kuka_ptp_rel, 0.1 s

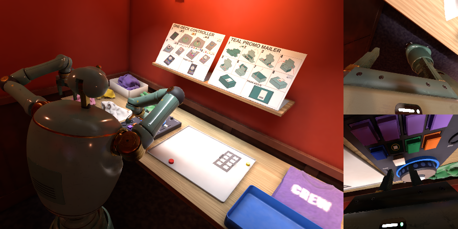R joints 133 15 -121 116 -131 86 -86, 528 -82 89, 55 -16 -82, 28 96 0, 41. L joints 170 83 -130 122 165 -141 94, 366 399 199, 0 1 -100, 0 -100 -1, 110. Torso joints 228. Base. Camera -504 -637 826, 81 32 -49, 42 -90 11

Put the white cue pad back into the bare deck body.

R: PTP_REL {A1 -0.44, A2 -0.23, A3 -0.22, A4 -0.17, A5 -0.40, A6 -0.14, A7 0.34}
